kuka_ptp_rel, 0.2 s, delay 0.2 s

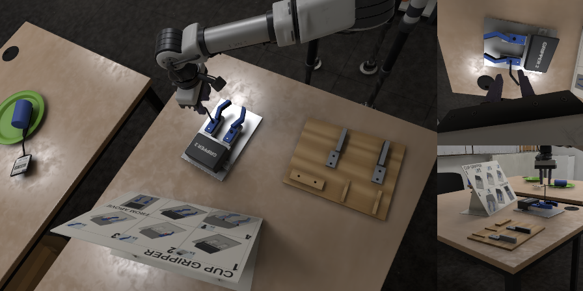R joints 6 114 105 76 63 84 -170, 679 -403 163, -1 2 -100, 100 6 -1, 32. Torso joints 528. Camera 1023 -122 821, -32 -28 -90, -25 94 -21

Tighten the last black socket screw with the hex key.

PTP_REL {A1 -0.10, A2 -0.27, A3 0.18, A4 0.38, A5 0.28, A6 -0.57, A7 -0.22}
GRIP(0.2)
